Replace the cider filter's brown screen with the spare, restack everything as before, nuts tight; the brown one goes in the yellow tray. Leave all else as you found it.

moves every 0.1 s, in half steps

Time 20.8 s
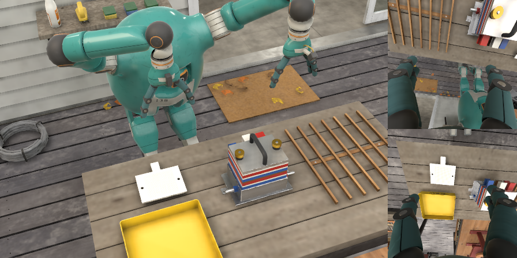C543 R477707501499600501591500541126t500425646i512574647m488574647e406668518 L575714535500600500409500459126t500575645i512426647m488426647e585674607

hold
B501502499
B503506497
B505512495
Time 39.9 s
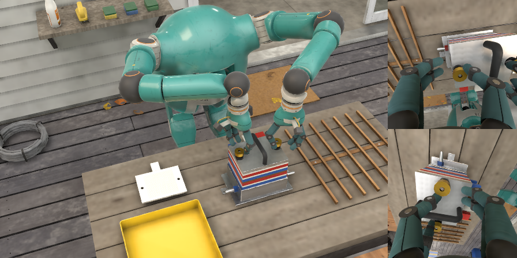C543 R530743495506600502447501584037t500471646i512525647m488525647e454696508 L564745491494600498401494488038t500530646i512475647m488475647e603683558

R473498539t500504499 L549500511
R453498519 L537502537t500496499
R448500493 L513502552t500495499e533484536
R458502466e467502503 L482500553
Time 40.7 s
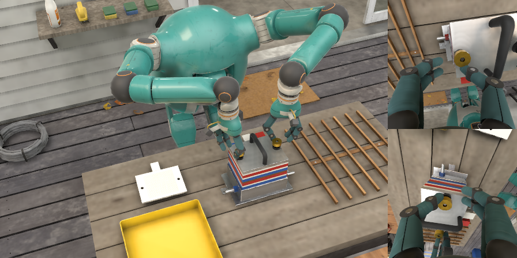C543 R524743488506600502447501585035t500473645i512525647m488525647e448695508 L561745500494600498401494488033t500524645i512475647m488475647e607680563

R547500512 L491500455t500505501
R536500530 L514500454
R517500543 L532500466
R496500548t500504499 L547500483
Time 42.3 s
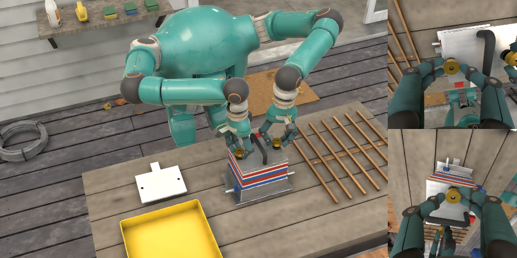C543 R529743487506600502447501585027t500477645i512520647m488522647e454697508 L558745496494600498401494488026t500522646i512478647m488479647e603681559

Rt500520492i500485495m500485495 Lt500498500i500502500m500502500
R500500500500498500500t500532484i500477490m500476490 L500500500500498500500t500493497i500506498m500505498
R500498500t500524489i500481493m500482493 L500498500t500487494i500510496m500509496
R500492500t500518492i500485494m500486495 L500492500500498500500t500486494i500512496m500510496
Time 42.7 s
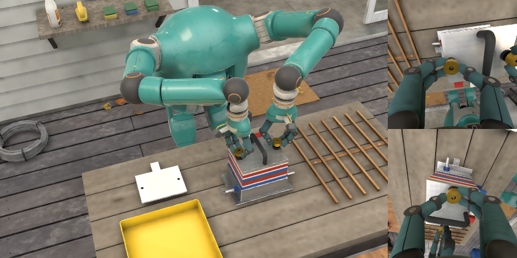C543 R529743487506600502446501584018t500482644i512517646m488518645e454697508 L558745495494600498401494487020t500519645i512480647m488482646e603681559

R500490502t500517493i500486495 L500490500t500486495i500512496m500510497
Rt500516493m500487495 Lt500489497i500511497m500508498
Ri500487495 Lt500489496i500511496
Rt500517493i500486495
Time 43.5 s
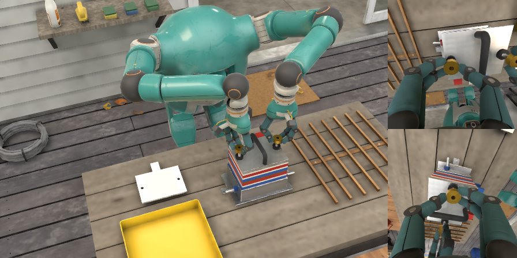C543 R529739487506600502446501584019t500482644i512518646m488518645e455695508 L558740495494600498401494486020t500519645i512480647m488482646e602680559

R487466501 L501466513t500490496
R481476502t500519492i500485494m500485495 L504476519500506500500t500489496i500510497m500507498
R477492503500504502500 L503492523500518498500t500488495i500511496m500508497
R464506507502510502500 L507504536498538498500e524492522
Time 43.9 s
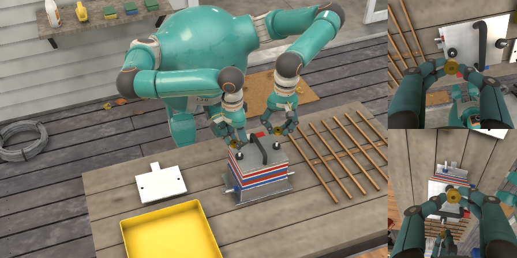C543 R524735488505600502448501585019t500482644i512518646m488518646e452693509 L559737500495600498400495496020t500518645i512480646m488483646e604678562

R443514508501518504500 L512510560497562495500e541494536
R428524511501522506500 L515512583497582493500t500488495i500512496m500509497e552500544
R423536514500524508500t500517493i500486495m500486495e430504510 L518516598497596493500e557506549
R434550512501520506500 L518522596499600494500t500487495i500513496e557512549
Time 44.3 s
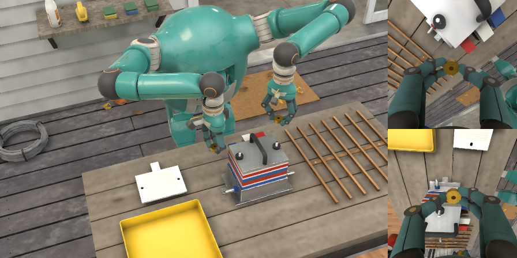C543 R509742491501600501463499593019t500482644i512518646m488518646e438694510 L562740519498600498418500557020t500518645i512480646m488483646e615678571

R451568508499514504500 L517536590501594494500e548518541
R469586501500510502500 L516560569501574494500m500510497
R484596499 L511588545501552496500
R490602500502504500500 L509610526502536498500
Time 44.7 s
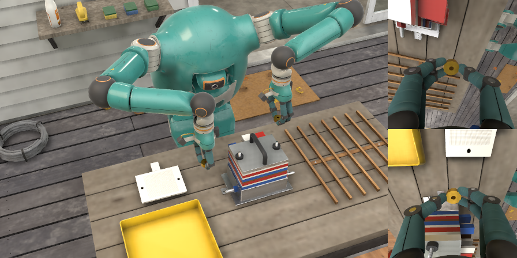C543 R503761491500600501469499595019t500482644i512518646m488518646e430700510 L565755532501600498457502590020t500518645i512480647m488483646e624684577

R492604500 L507620516502524500500e516548485
R492592500500502500500 L506616511500518500500e508544481
R494570501 L504602509500516500500i500512496m500508497e506544481
R498548500t500508497i500493498m500493498 L503578507500510502500t500494498i500506498m500504499e501536484
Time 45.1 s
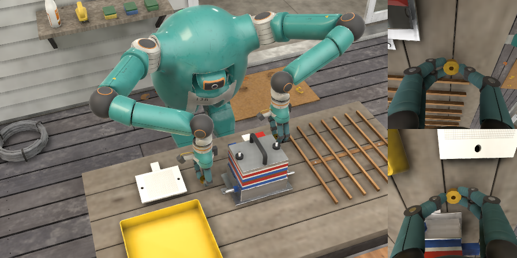C543 R501780491499600502470498595019t500482644i512518646m488518646e429709509 L566780535501600499470501595020t500518645i512480647m488483646e626694573

R500530500t500499500i500499500m500499500 L501548504t500501500i500501500m500501500
R500516500t500499500i500501500m500501500 L500522500t500501500i500499500m500499500
Rt500498500i500503500m500503500 Lt500502500i500497500m500497500
R500492500t500497500i500504500m500504500 L500494500t500503500i500496500m500496500
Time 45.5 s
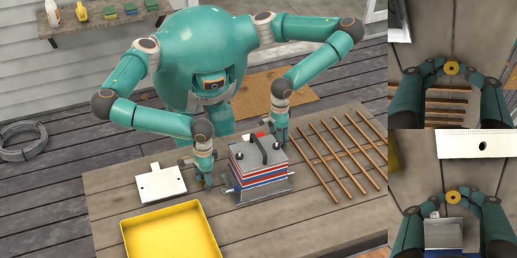C543 R501783491500600502470498595024t500479645i512520646m488520646e429711508 L567784535500600498470502596024t500521645i512478647m488480646e626697572

R500476500t500495500i500506500m500506500 L500478500t500506500i500494500m500493500
R500462500i500505500 L500464500i500496500
R500460500t500496500 L500460500
R500470500t500498501 L500470500
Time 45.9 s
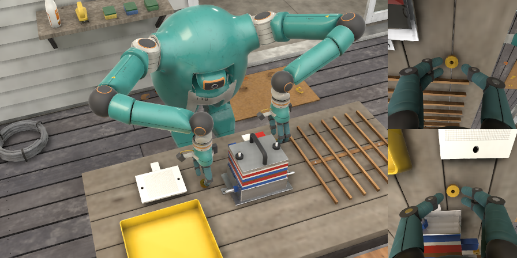C543 R501775491500600502470498595034t500474645i512525646m488525646e429708509 L566777535500600498470502595035t500526645i512474647m488475646e626695574

R500486498 L500486500
Rm500501501 Lt500501501
R500500500 L500500500
hold
Lt500502501i500498501m500497501
Lt500514503i500486503m500486503
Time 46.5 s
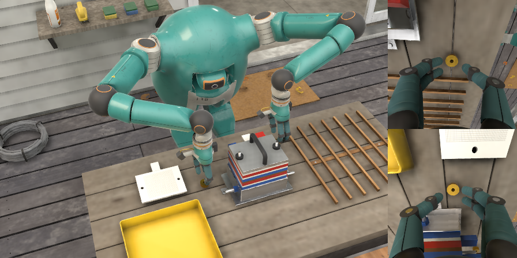C543 R501774491500600502470498595036t500473646i512525646m488526647e429707509 L567776535500600498470502595037t500528646i512473647m488474647e626694574

Lt500530504i500473503m500470504
Lt500538501i500461500m500459500
Lt500533497i500465497
Lt500519496i500477496m500479496
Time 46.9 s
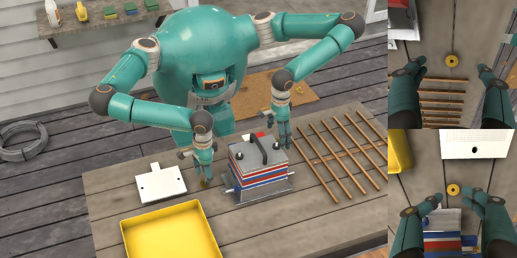C543 R501774491500600502470498595036t500473646i512525646m488526647e429707509 L567776535500600498470502595111t500565649i512437649m488436649e626694574

Lt500511496
Lt500505498
hold
hold
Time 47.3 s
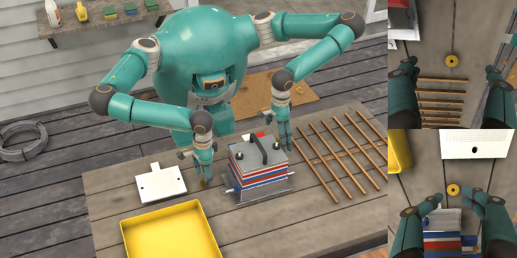C543 R501774491500600502470498595036t500473646i512525646m488526647e429707509 L567776535500600498470502595126t500575645i512427647m488427647e626694574

Rt500497501i500503501m500502500
Rt500486504i500514504m500514503
Rt500470504i500527504m500527503
Rt500459500i500540500m500540500
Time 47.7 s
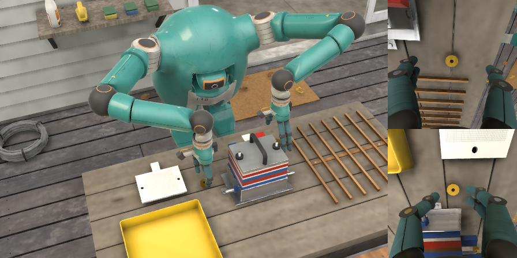C543 R501774491500600502470498595061t500460649i512538650m488538650e429707509 L567776535500600498470502595126t500575645i512426647m488427647e626694574

Rt500468497i500536497m500535497
Rt500481496m500523496
Rt500491497
hold
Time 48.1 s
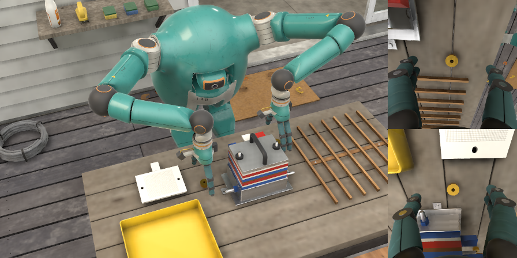C543 R501774491500600502470498595126t500428647i512573647m488573647e429707509 L567776535500600498470502595126t500575645i512426647m488427647e626694574

Rt500497499i500501499
hold
R500496500t500509500i500492500m500492500 L500494500t500491500i500508500m500508499
R500490500t500512500i500488500m500488500 L500486500t500487500i500512500m500511499
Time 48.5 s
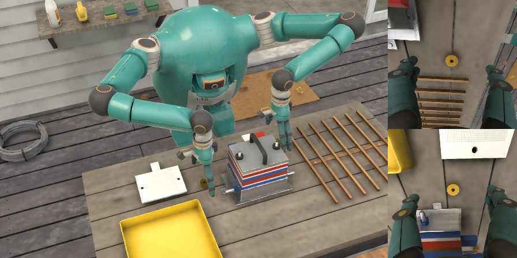C543 R501774491500600502470498595126t500427646i512572647m488572647e429707509 L567775535500600498470502595126t500573646i512428647m488429647e626694574

R500480500t500511500i500489500m500489500 L500472500t500488500i500511500m500511500
R500466500t500508499i500490499m500490499 L500456500t500491500i500510500m500511500
R500454500t500507500i500490500m500489500e499472506 L498444498t500494500i500511500m500512500e495470513
R502446500t500506500i500489500m500489500 L497438495t500494500i500511500m500511500
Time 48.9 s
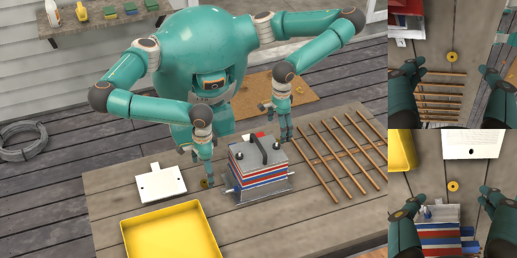C543 R501767491500600502470498595099t500441646i512557647m488557647e429704510 L566766535500600498470502595099t500559646i512443647m488444647e626689577

R504442501500502500500t500506500i500488500m500488500 L497434493500502498500t500494500i500511500m500511500
R506442499t500507500i500489498m500489497 L496434491t500493500i500511498m500511496
R508444500t500507500i500489493m500489493 L493438486502500500500t500493499i500511493m500511492
R510446500t500508500i500488487m500487486 L492442482t500492500i500512488m500513487
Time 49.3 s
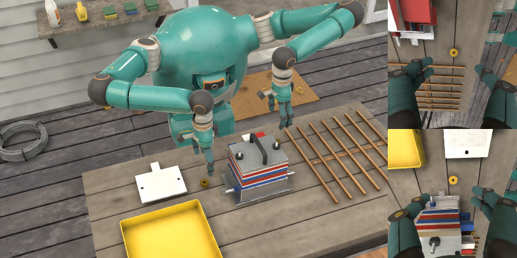C543 R502754491500600502471498596077t500448646i512543645m488542644e430698511 L565752533500600499471501596076t500552646i512458645m488458643e625684578

R515448499498500500500t500508498i500488486m500488487 L493452474t500492497i500512486m500512487
R519454498t500509494i500489490m500489491 L493460464t500491494i500511490m500511491e479482485
R528460496t500509490i500497495m500497496 L494472454t500491491i500505495m500503496e474486478
R534468493t500510487i500497499m500498499 L493482445t500488487i500502498m500503499
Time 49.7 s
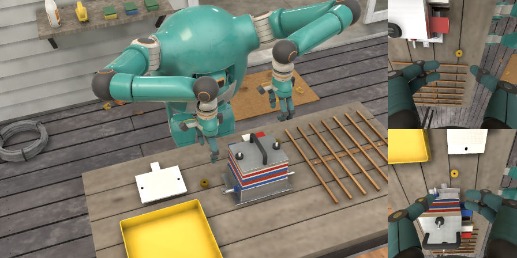C543 R506744491500600501471499596052t500459641i512529631m488529631e435694511 L564743525500600499471501596052t500540640i512471631m488471631e620681575

R541476490t500511489i500497500m500497500 L493490439t500489490i500503500m500503500
R547482490t500509493m500497500 L492492435500500500500t500491493i500503500m500503500
R552488489498500500500t500504501i500499500m500499500 L494494433t500498501i500501500m500501500
R554492489t500497504i500497499m500497499 L494494433t500503504i500503499m500503499
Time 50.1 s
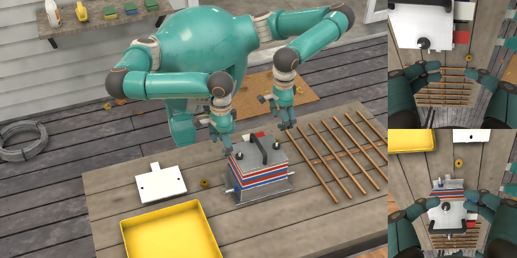C543 R517739488500600500471500596039t500471630i512527631m488527631e445693509 L562741511500600500471500596038t500529630i512473631m488474631e613682566

R551496491t500499500i500499500m500499500 L494494435t500501500i500501500m500501500e459502464
R543498491t500501497 L493496439t500499497m500500501
R530504494 L490500453500500500500m500499500
R518512500t500502499 L490510469t500497499
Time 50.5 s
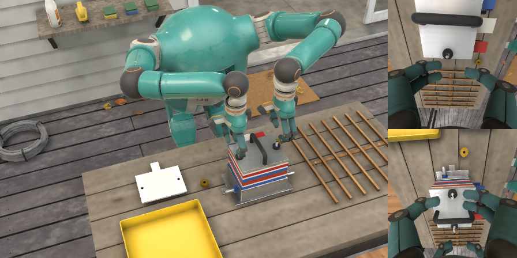C543 R526739487500600500471500596038t500470630i512526631m488526631e455693509 L561740498500600501471499596038t500530630i512474631m488474631e604684559

R512518503t500503500 L491516484
R509518504 L489520494t500498500
R510514502 L490518498
R506510501 L492512498
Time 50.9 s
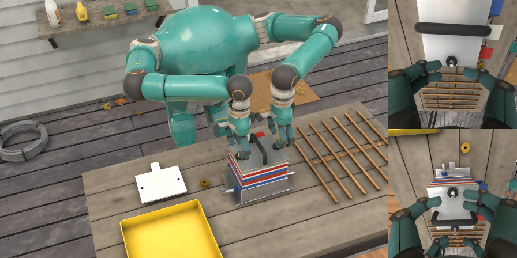C543 R528743487500600500471500596036t500473630i512526631m488526631e457695508 L559744496500600500471500596036t500528630i512474631m488474630e602686556

R502506500 L496506499
L498504500
R500502500
hold
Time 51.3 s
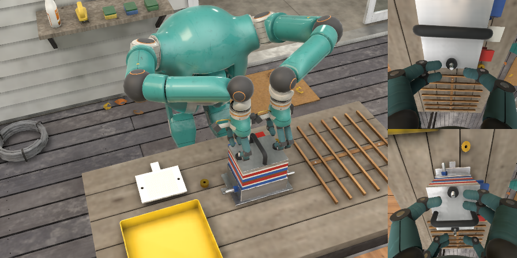C543 R529743487500600500471500596036t500473630i512526631m488526631e457695508 L558745496500600500471500596036t500527630i512474631m488474630e602686556

R500500500
R500506500 L500506500
R500520500 L502518500
R500530500t500501499i500499499m500499499 L502528500t500499500i500501500m500501500
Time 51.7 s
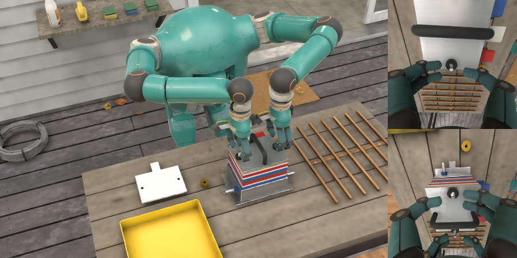C543 R529746487500600500471500596036t500473630i512526631m488526631e457696508 L558747496500600500471500596036t500527630i512474631m488474630e602687556

R500530500t500503498i500497499m500497499 L502528500t500497499i500503499m500502500
R500524500t500507500i500493500m500492500 L500524500t500493500i500508500m500507500
R500520500t500503500i500497500m500498500e498502500 L500520500i500505500m500506500
R500514500t500501500i500499500m500499500 L500514500t500499500i500501500m500501500
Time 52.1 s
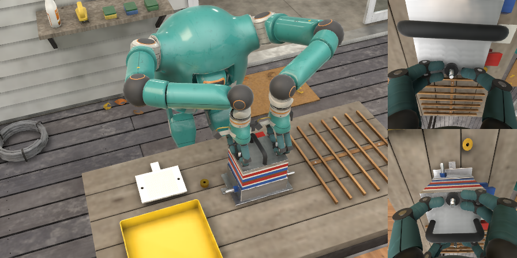C543 R529751487500600500471500596026t500478629i512521630m488521630e456698507 L558752496500600500471500596026t500522629i512480631m488479630e603690555

Rt500500501i500497500m500497500 Lt500501500i500503500m500502500
R500504500500498500500t500502501i500496501m500496501 Lt500499500i500505500m500505500
R500504498500500500500t500503500 Lt500497501m500504501
Rt500504500i500496501m500496501 Lt500496501i500504501m500504501
